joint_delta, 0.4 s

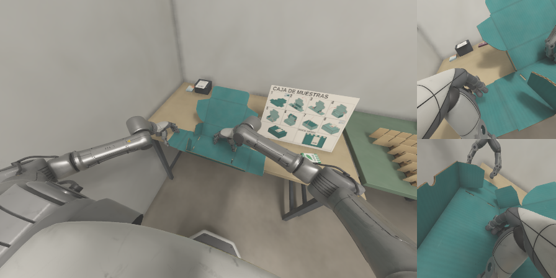R joints 53 17 -63 84 59 -55 -7, 621 107 799, -1 -1 -100, 27 96 -1, 98, tips 9 -6 134, 25 108 135, 6 108 135, -11 109 131. L joints 3 65 -26 116 35 -42 51, 557 399 829, 9 -23 -97, -100 -1 -9, 89, tips 10 1 133, 25 -103 135, 7 -104 136, -11 -104 131. Torso joints 743. Base. Camera 128 29 1438, 61 22 -76, 33 -94 0

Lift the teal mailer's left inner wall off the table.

R501497498489514505477499t500500500i500500500m500500500r500500500 L300393632524381659540501t500499500i500500500m500500500r500500500 B500500500
